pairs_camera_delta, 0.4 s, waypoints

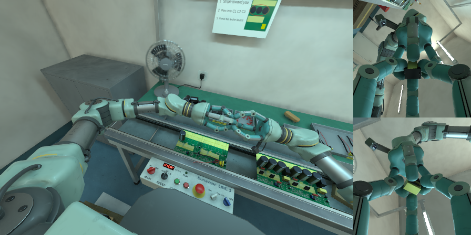R 216 18 491, -96 -27 9, -7 -8 -99, 28, tips 0 -23 146, 20 11 147, -18 10 146. L 202 17 492, 93 29 -25, 38 -79 48, 18, tips 0 18 145, 15 -8 146, -15 -7 146. Base. Head 22 42. Camera 680, 3 -73 -68

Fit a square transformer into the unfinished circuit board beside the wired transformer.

R: position x=-1 y=-2 z=-1 rotation rx=+1.0 ry=-1.7 rz=+0.5 grip=-8 thumb thumb_x=+0 thumb_y=+5 thumb_z=+1 index index_x=-5 index_y=-3 index_z=+0 middle middle_x=+2 middle_y=-1 middle_z=+1 | L: position x=+0 y=+0 z=+0 rotation rx=+0.0 ry=-0.2 rz=+0.3 grip=-15 thumb thumb_x=+0 thumb_y=-7 thumb_z=-3 index index_x=-7 index_y=+7 index_z=-4 middle middle_x=+4 middle_y=+4 middle_z=-2 | base forward=+0 left=+0 turn_left=+0.0 | head pan=-0.1 tilt=+0.0
